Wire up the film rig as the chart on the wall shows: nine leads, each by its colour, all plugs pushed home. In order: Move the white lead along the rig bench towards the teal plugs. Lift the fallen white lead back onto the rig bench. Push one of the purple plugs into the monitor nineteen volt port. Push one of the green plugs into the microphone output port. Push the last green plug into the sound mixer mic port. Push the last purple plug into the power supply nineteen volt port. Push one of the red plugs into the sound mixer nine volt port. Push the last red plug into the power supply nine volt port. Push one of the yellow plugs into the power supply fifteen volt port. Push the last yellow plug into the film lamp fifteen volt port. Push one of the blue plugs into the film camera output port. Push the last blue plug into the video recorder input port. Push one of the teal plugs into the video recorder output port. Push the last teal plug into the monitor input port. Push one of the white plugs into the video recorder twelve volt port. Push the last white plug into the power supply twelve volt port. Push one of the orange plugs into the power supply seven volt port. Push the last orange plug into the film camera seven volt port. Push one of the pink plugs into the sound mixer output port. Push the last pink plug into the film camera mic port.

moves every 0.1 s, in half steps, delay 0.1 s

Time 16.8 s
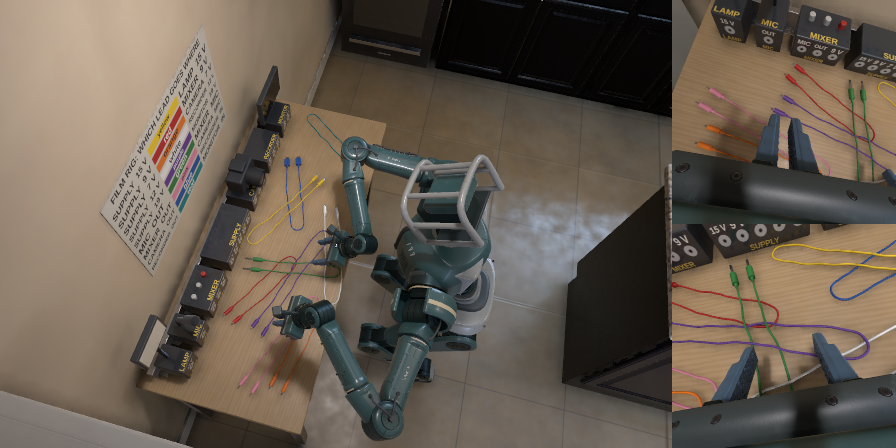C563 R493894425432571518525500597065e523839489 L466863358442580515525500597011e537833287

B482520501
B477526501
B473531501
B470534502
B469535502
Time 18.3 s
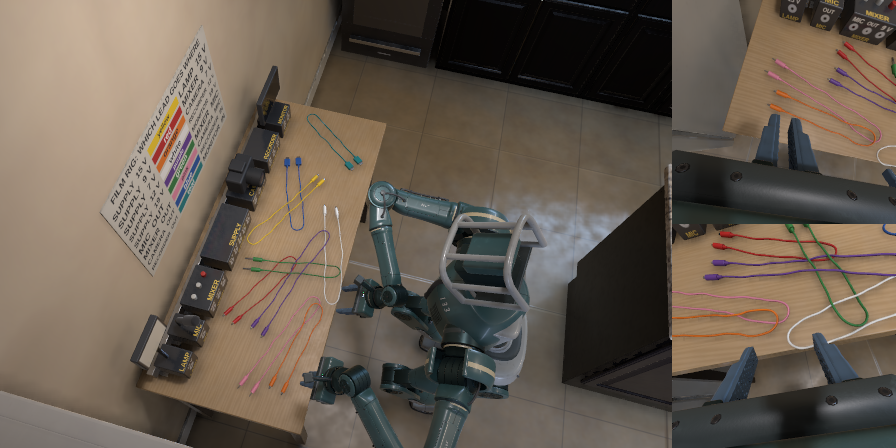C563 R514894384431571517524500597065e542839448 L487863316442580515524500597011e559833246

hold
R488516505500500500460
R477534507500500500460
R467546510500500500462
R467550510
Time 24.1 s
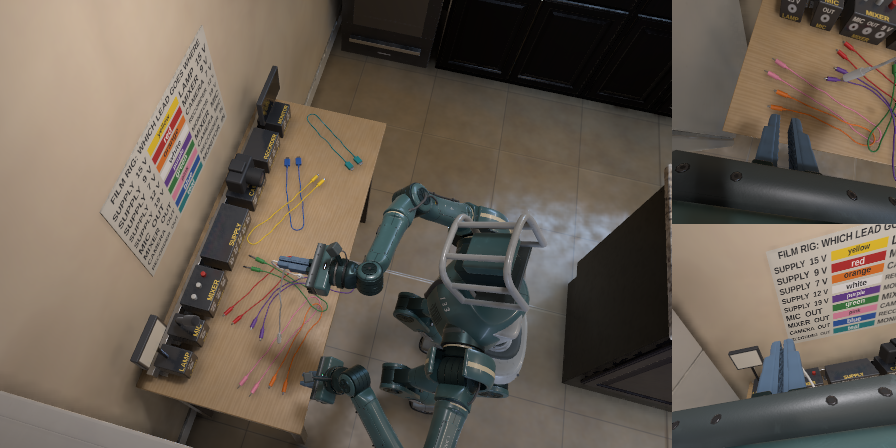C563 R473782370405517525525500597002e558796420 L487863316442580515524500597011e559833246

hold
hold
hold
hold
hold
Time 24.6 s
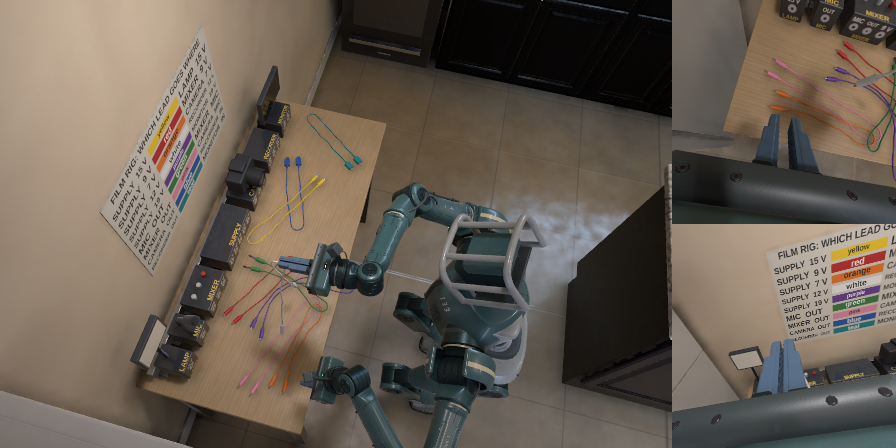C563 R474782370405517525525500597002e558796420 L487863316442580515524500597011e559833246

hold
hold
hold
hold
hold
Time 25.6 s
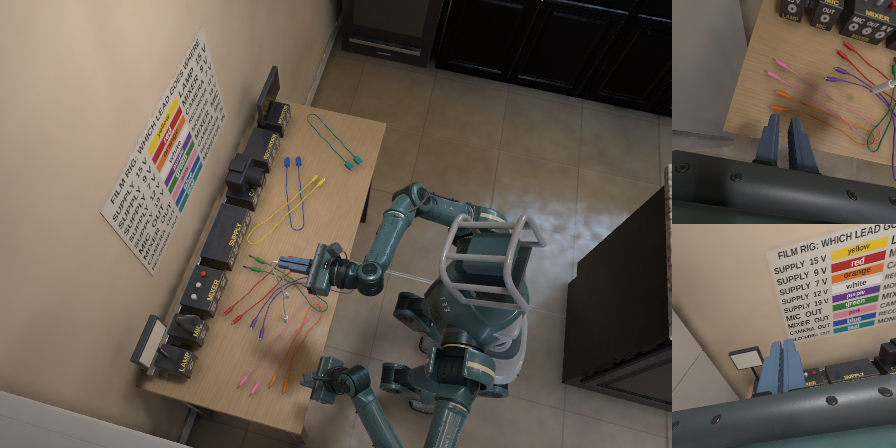C563 R474782370405517525525500597002e558796420 L487863316442580515524500597011e559833246

hold
hold
hold
hold
hold
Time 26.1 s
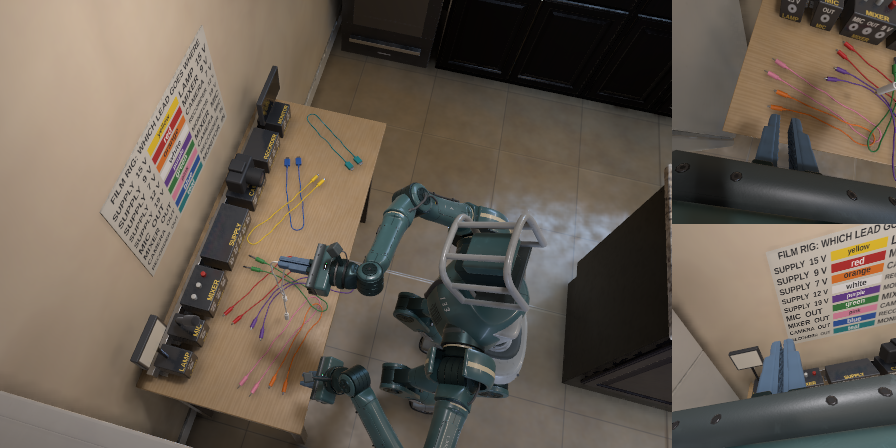C563 R474782370405517525525500597002e558796420 L487863316442580515524500597011e559833246

hold
hold
hold
hold
hold
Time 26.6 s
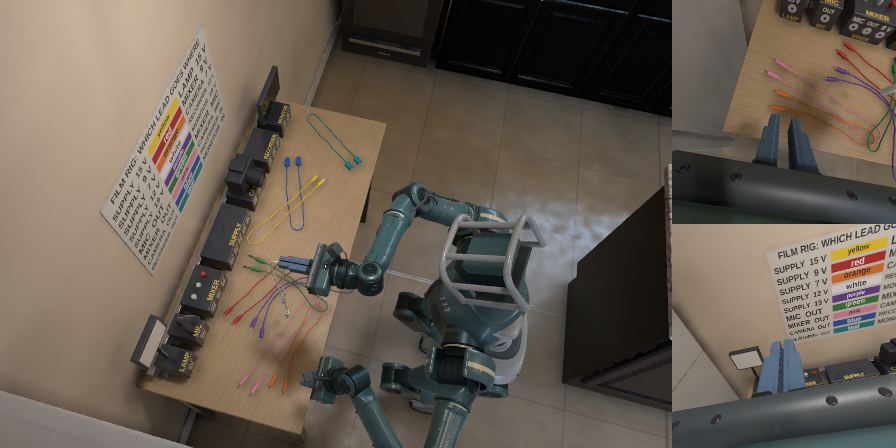C563 R474782370405517525525500597002e558796420 L487863316442580515524500597011e559833246

hold
hold
hold
hold
hold
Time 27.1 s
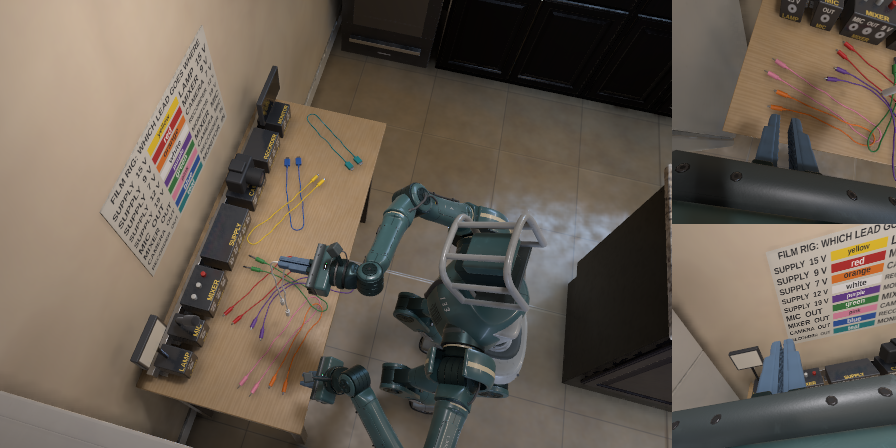C563 R474782370405517525525500597002e558796420 L487863316442580515524500597011e559833246

hold
hold
hold
hold
hold
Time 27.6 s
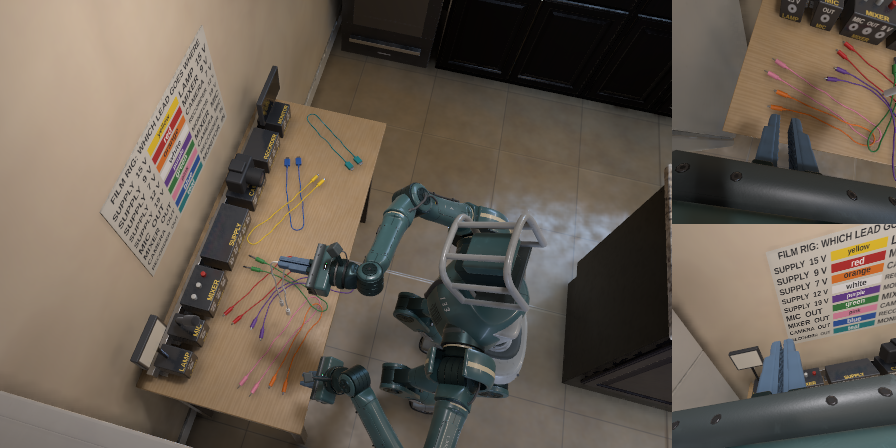C563 R474782370405517525525500597002e558796420 L487863316442580515524500597011e559833246

R508512526501500498500
R517524550499500496500
R523534573498500493500
R525538578497500491500
R526540580497502491500
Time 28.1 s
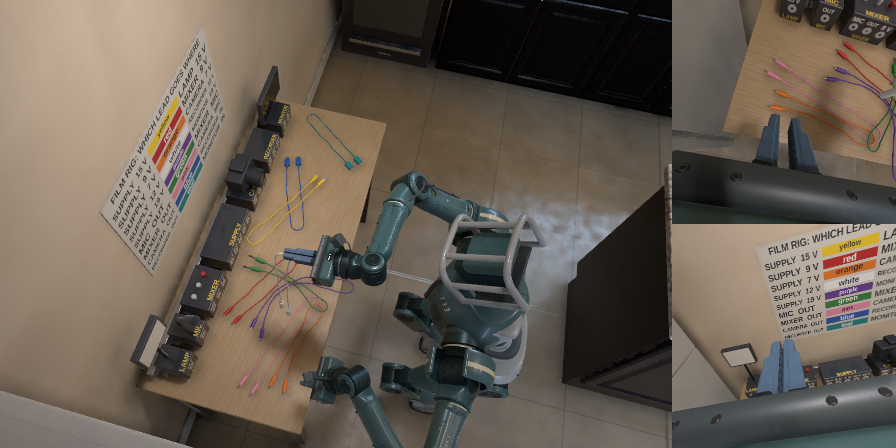C563 R476785376405519525525500597002e557796431 L487863316442580515524500597011e559833246

R528540581499502491500
R528540581499500491500
R526538580498500493500
R526540580498500493500
R527540578499502491500
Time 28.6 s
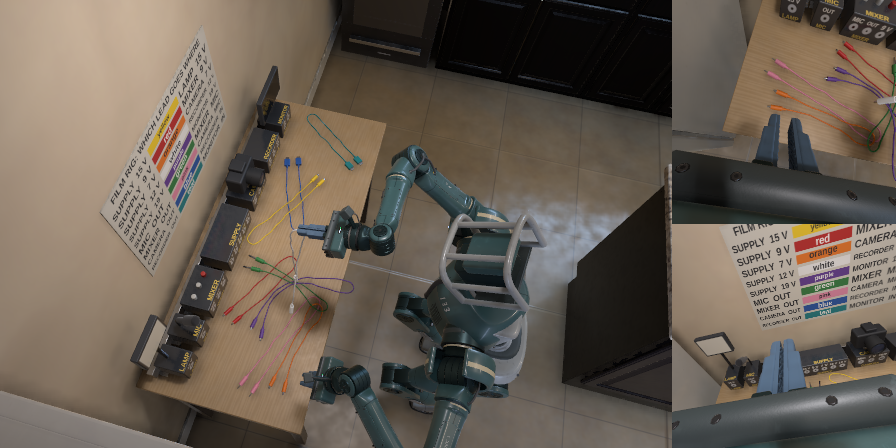C563 R484797400407527524525500597002e560800455 L487863316442580515524500597011e559833246

R529540579499502491500e533522574
R529538579499500491500e539524574
R526540580496500492500e542530572
R525544580497500491500
R522552574499500491500
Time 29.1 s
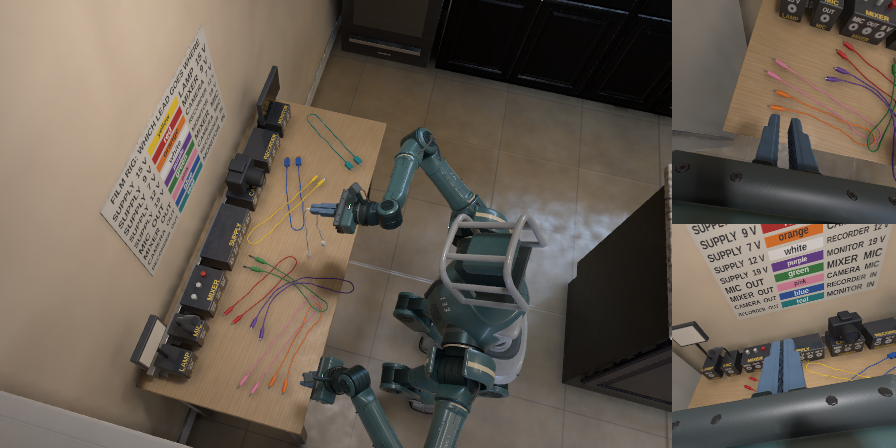C563 R491807421409534524525500597002e569807475 L487863316442580515524500597011e559833246

R521556570499500491500
R518562567499500491500
R517566564497500491500
R517568564497502491500
R517568563499502491500
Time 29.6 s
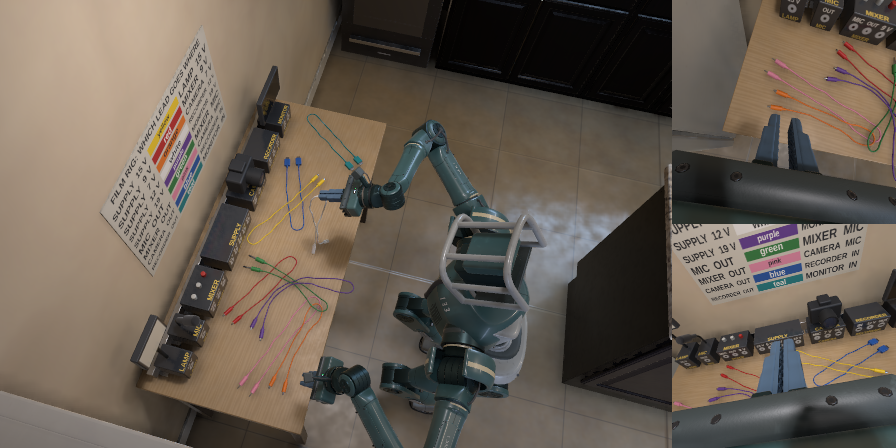C563 R496821438411540523525500597002e580819491 L487863316442580515524500597011e559833246

R516568562498500493500e558540540
R515568564498500493500
R517568564497500491500
R517568563497500491500
R517568563499500491500
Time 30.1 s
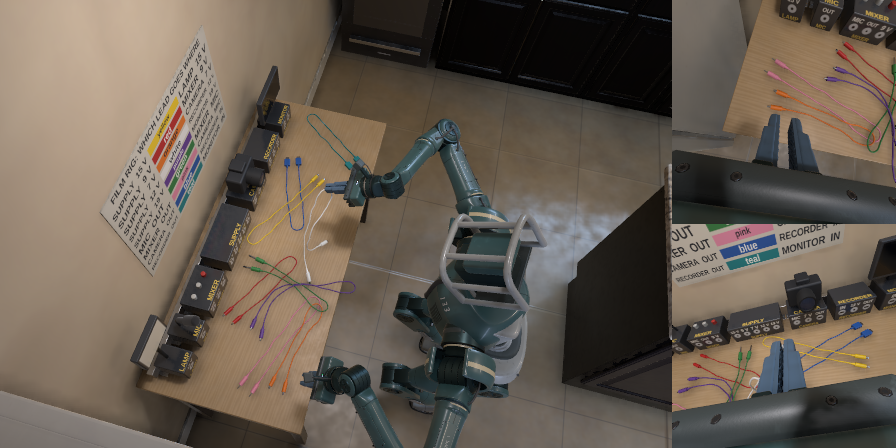C563 R501840456415548522525500597002e595831501 L487863316442580515524500597011e559833246

R516566562499500491500
R515566564499500491500
R517568564499500491500
R517568564497500491500
R517566563496500492500
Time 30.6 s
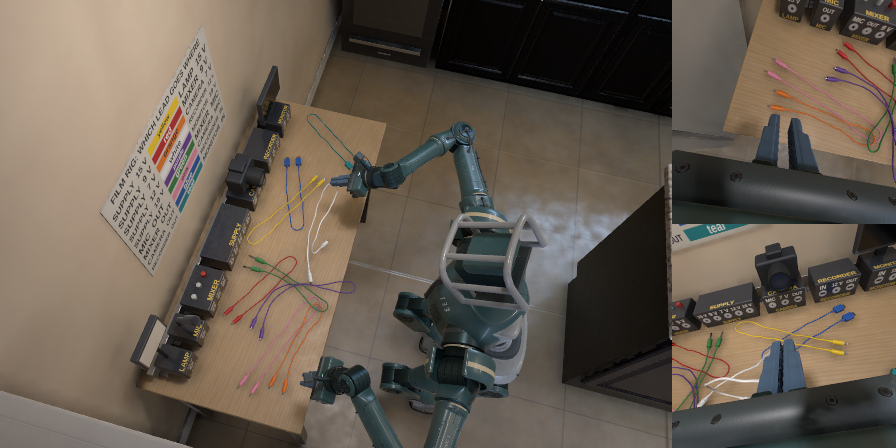C563 R506859473419555521525500597002e610840505 L487863316442580515524500597011e559833246

R517568563498500493500
R517568564499500491500
R517566564499500491500
R517566563499500491500
R517568563499500491500
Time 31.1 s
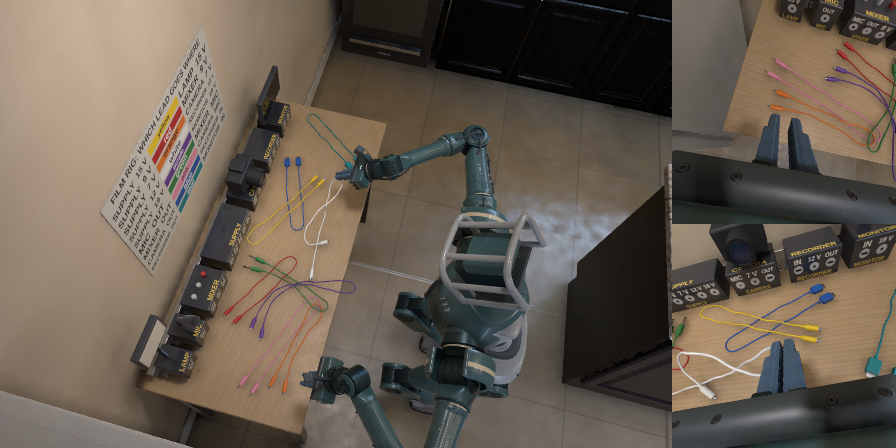C563 R510876490424562520525500597002e622844505 L487863316442580515524500597011e559833246

R517568563497500491500
R517568563496502492500
R516566562498502493500
R516570560499500491500
R516570554498500493500
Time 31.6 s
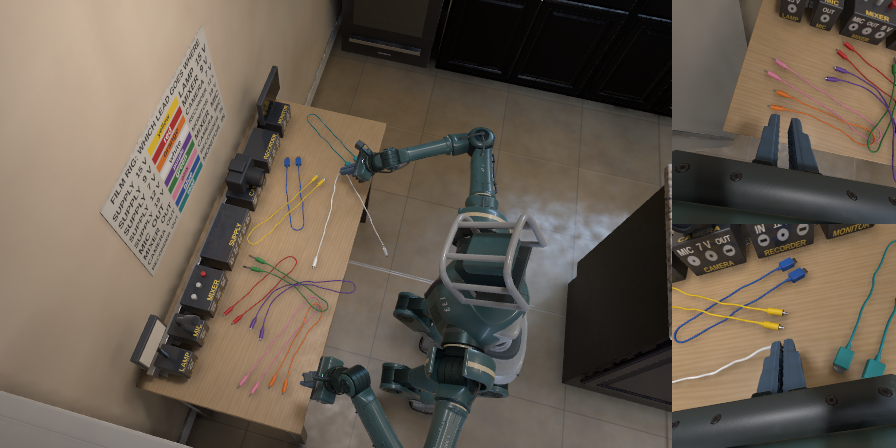C563 R514894506429568519526500597002e627846505 L487863316442580515524500597011e559833246

R511566537499500496500
R505554518501500498523
R502532507501500498500
hold
hold
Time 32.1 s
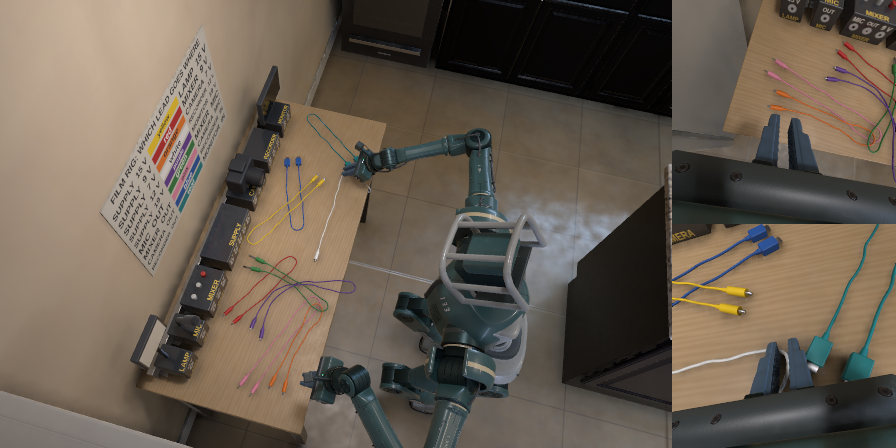C563 R517909515431571518525500597016e626847505 L487863316442580515524500597011e559833246

R501496498
R505478497
R509456497
R525442494
R539440490500500500540
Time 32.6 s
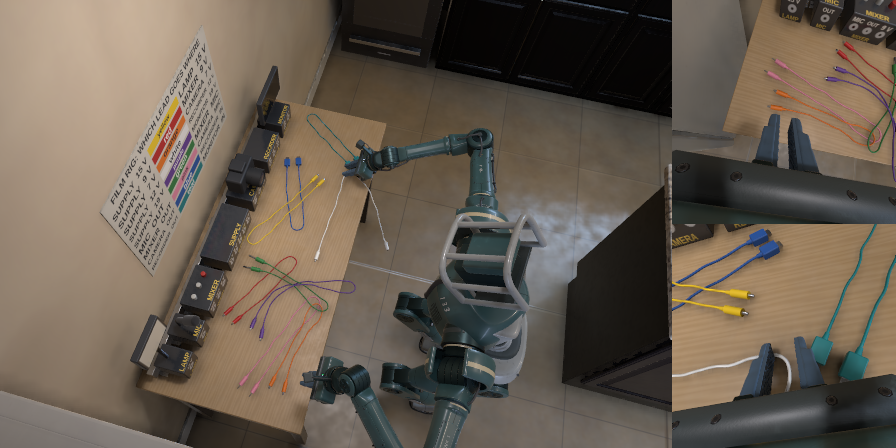C563 R518905515432571518525500597025e628847505 L487863316442580515524500597011e559833246

R541448490
R532462492
R518480495e521506494 Le501500498
hold
hold
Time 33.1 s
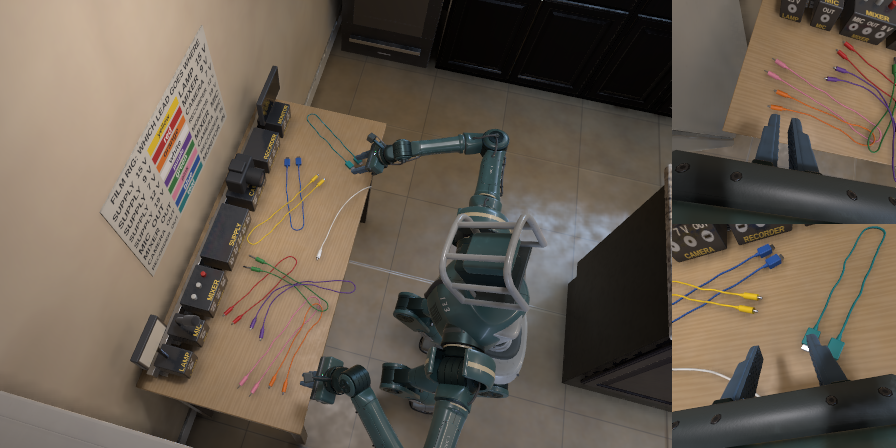C563 R526893512432571518525500597056e639845502 L487863316442580515524500597011e559833246

R501502498
hold
R500500500
hold
hold
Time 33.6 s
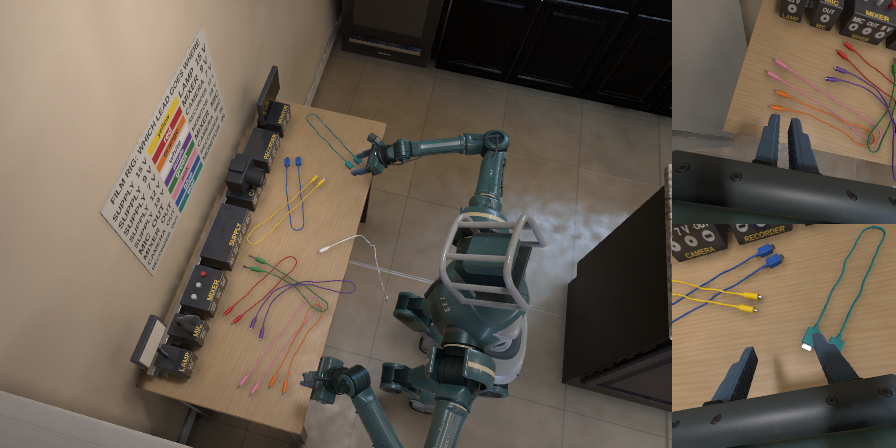C563 R526893512432571518525500597065e639846502 L487863316442580515524500597011e559833246

hold
hold
hold
hold
hold
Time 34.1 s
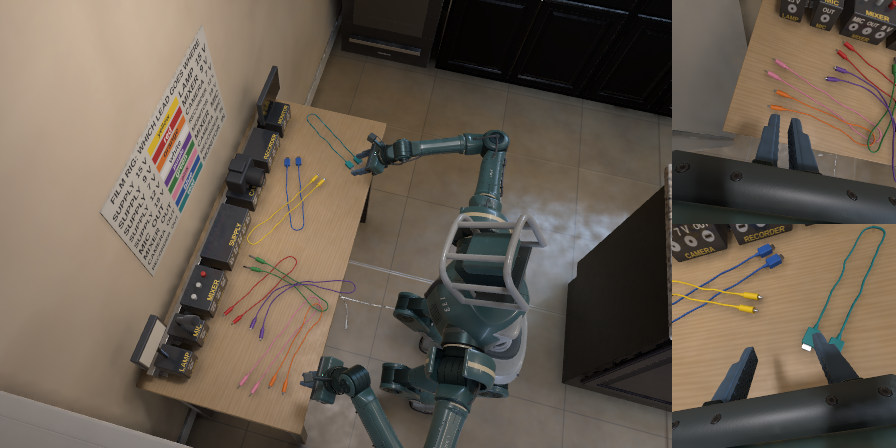C563 R526893512432571518525500597065e639846502 L487863316442580515524500597011e559833246

hold
hold
hold
hold
hold
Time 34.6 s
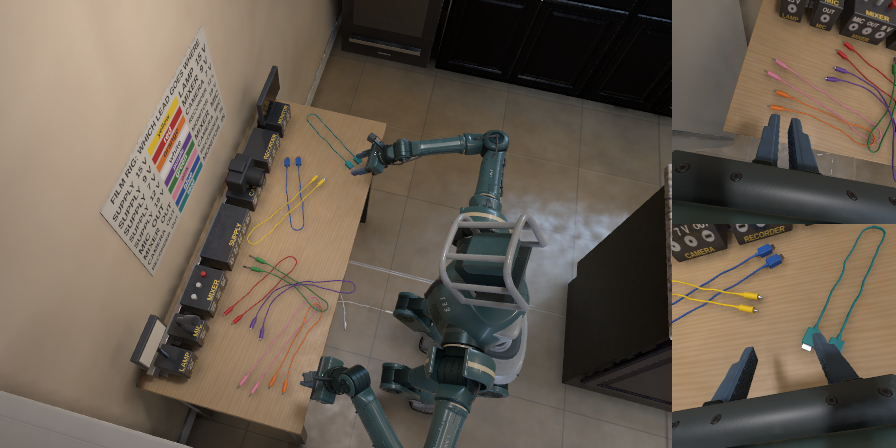C563 R526893512432571518525500597065e639846502 L487863316442580515524500597011e559833246

hold
R530496491498500493485 L515482513501504503500
R564492479494500485500 L530464524502508507500
R590490470494500479500 L538454531503510509500
R602496464494498475500 L538456531504510508500
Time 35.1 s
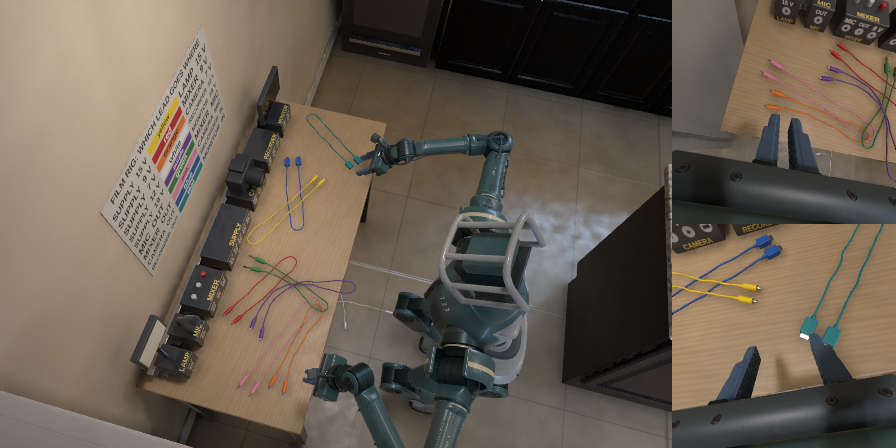C563 R533892510435574517525500597054e643846501 L490860319440578517527500596011e559833246

R607512461492498472500 L538456531504510508500
R607532463490500472500e557504466 L538454533504510508500
R593558465490500474500 L539454534504512508500
R578580469489500475500 L539454534502512507500
R561598474490500478500 L538454531502510507500
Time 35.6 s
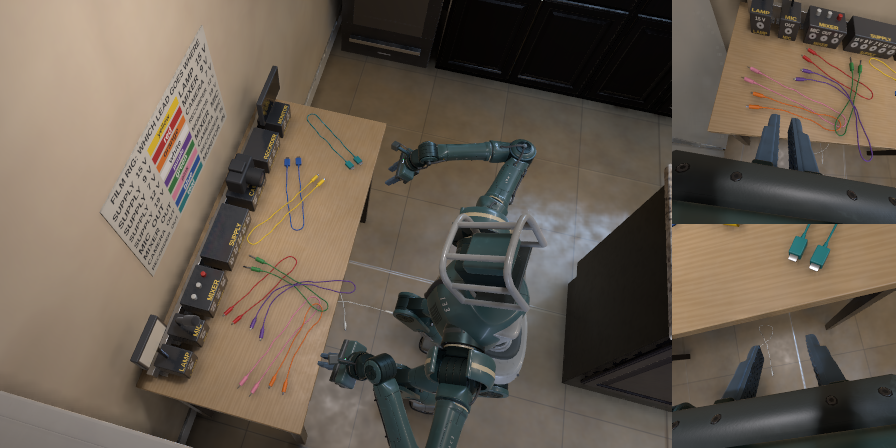C563 R559898501454588511525501597050e660846493 L500847328436573526536499593011e560829247

R549604480491500482500e500494500 L538454533504510508500e493482508
R542608482490500484500e489498507 L538454533504510508500e489484509
R540608481490502484500e480498515 L538456533504510508500
R540606481492502485500e470498520 L538454533504510508500
R540606481492502485500e463502522 L538454531503512509500e491478514
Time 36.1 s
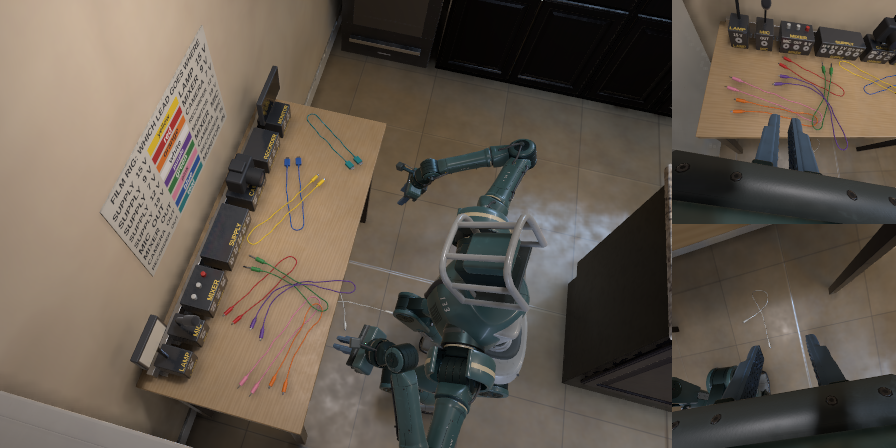C563 R573925495469595503526505596050e659844493 L510835336434568533544499590011e558824249

R538606481492500487500e453504527 L536456531504510508500
R537606483492500485500e439504531 L531464527503510505500
R538604481492502485500e428508533 L520476517
R537604478494502487500e419516530 L506492506501502503500
R535604476497502489500
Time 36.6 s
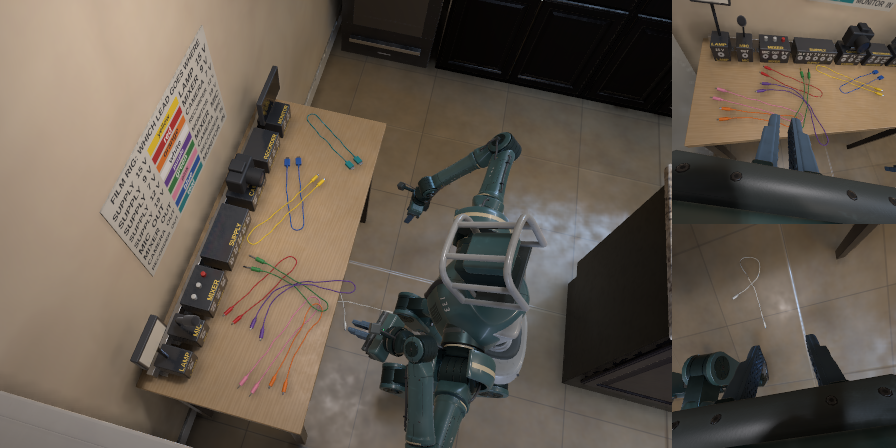C563 R582950491481598497528508596050e645845500 L518825343433563540552500586011e557818252

R534602473499502489500
R531602468499502491500e424560507
R530602466501502492500 L500500500
R533606462502502492500
R529604463504502495500
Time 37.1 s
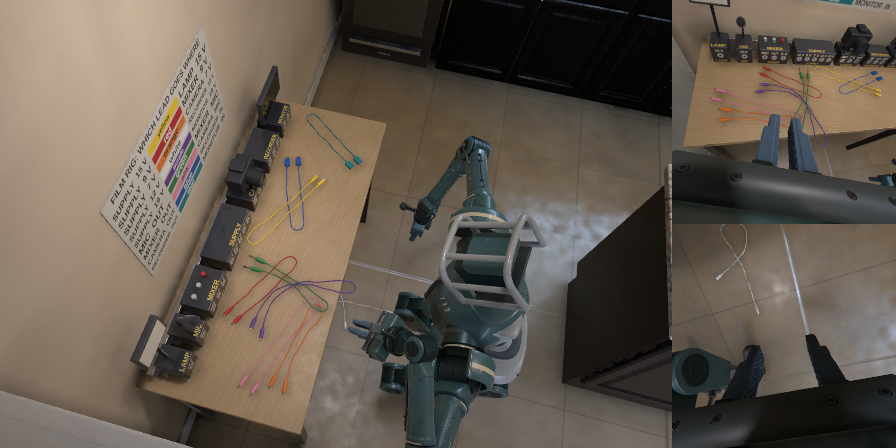C563 R591978484490599495530508595050e624858504 L518825344433562541552500586011e557818251

R529602463504504495500
R529602463502504494500
R528600465504502493500e493594456
R528596467504502493500
R526582471504502495500
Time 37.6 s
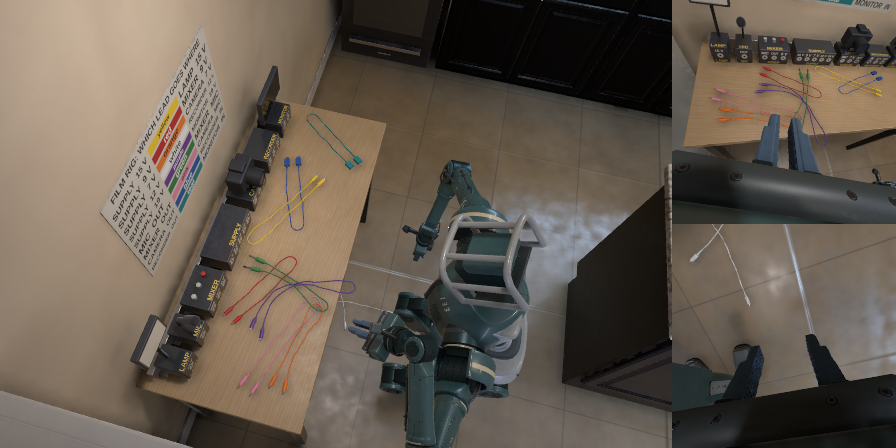C563 R600999473497600498532503595050e616883496 L518825344433562541552500586011e557818251

R518562478503502497500
R510534489
hold
hold
hold
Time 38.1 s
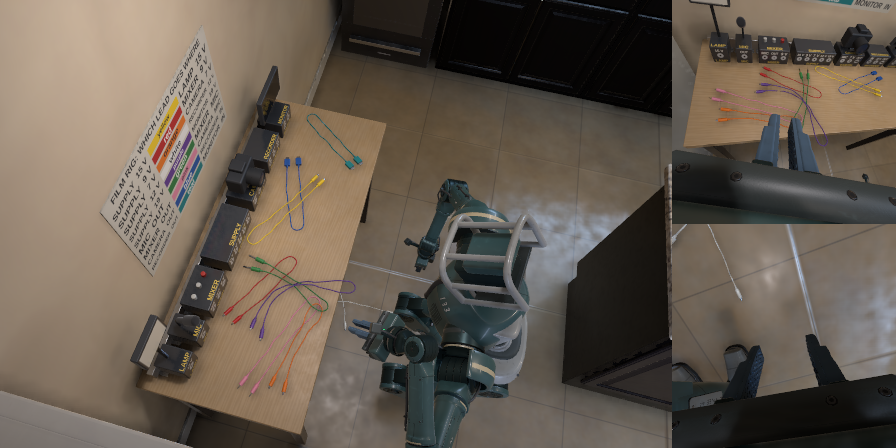C563 R604999468500600500534500594050e615895487 L518825344433562541552500586011e557818252

hold
hold
R499500502
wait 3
B501501501
B503507503
B506514507
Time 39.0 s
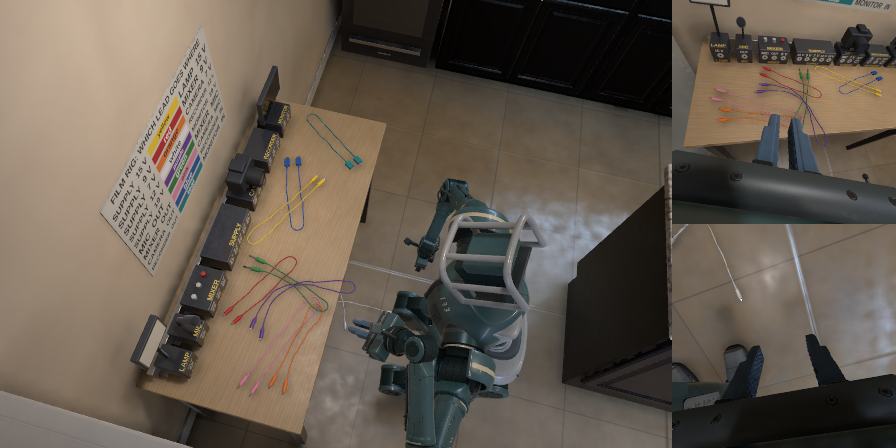C563 R604999468500600500534500594050e615895487 L518825344433562541552500586011e557818251

B508522510
B511528513
B512532514
B513533515
B513533516
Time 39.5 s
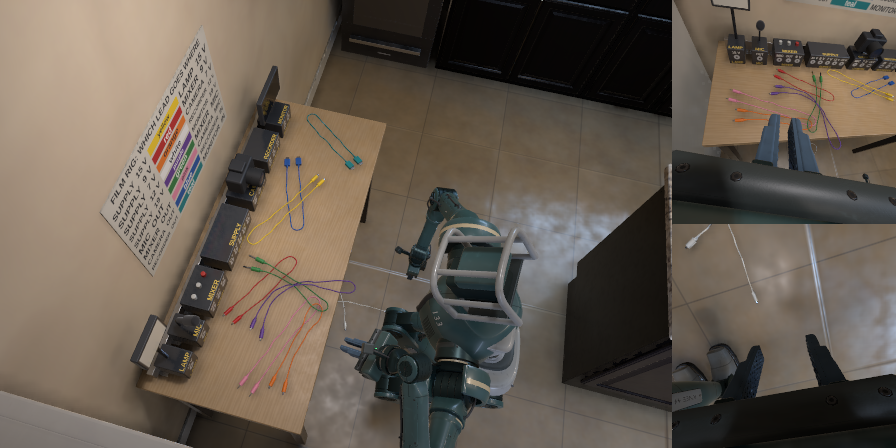C563 R593999458500600500530500595050e603895477 L512825330431562538548500588011e554818239

B512531515
B510528513
B508522510
B506515507
B503507504
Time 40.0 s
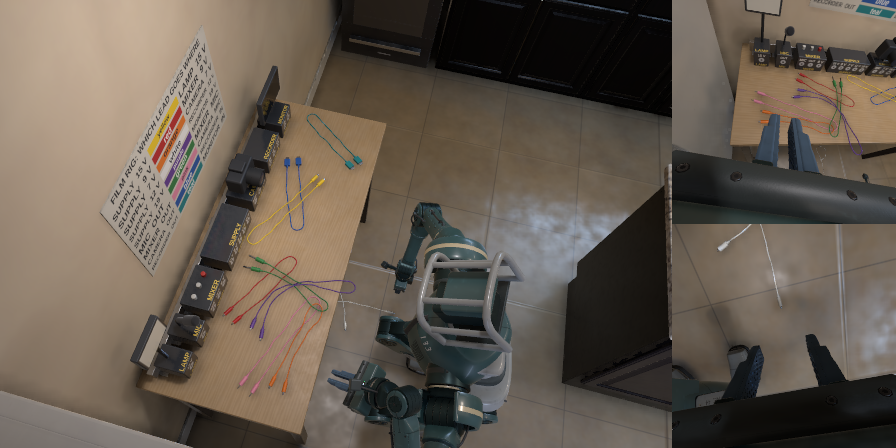C563 R579999442500600500525500597050e588895462 L505825310430562535544500590011e551818222

hold
hold
hold
hold
hold
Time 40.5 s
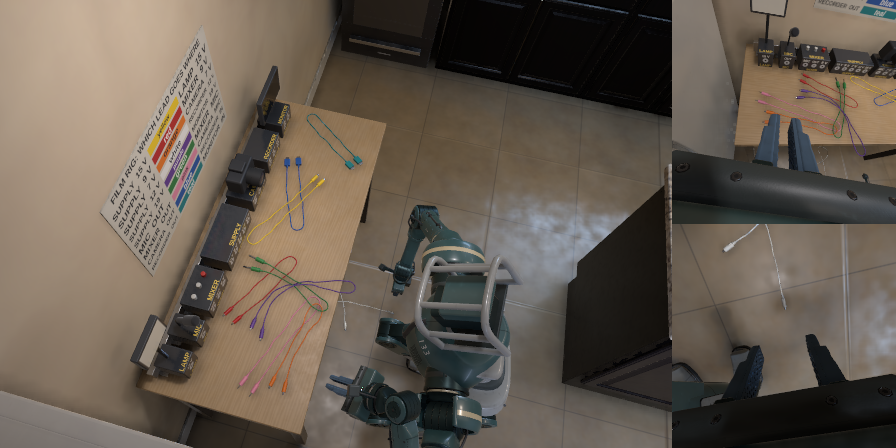C563 R577999441500600500524500597050e587895461 L504825308429562534543500590011e551818220

R500504500 L500502500
R500510500e500510500 L500510500e500510500
R500520500e499520502 L500520500e500522500
R500530500e501530503 L500530500e500532500
R500538500e500538500 L500538500e500538500
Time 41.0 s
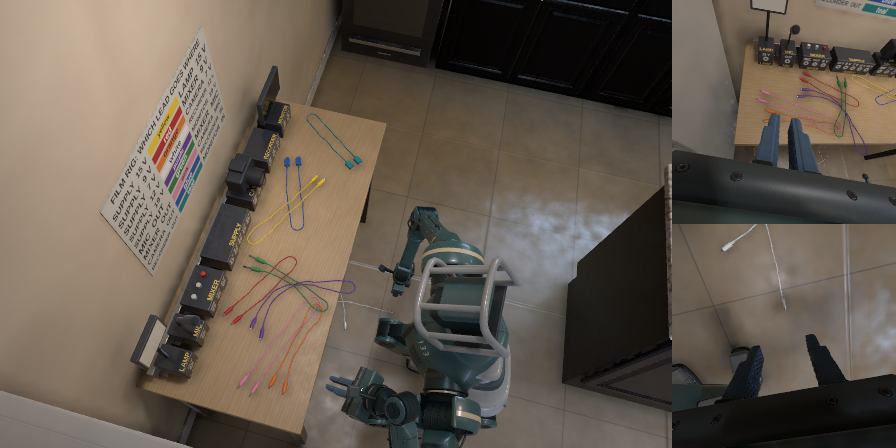C563 R577999441500600500524500597050e586897460 L504827308429562534543500590011e551820220

R500546500e499544497 L500546500e500544500
R500552500e498550493 L500554500e501548498
R500550500e500550494 L500552500e501546498
R501544498e501544498 L500544500e500542500
R498542499e500542500 L500540500e500542500
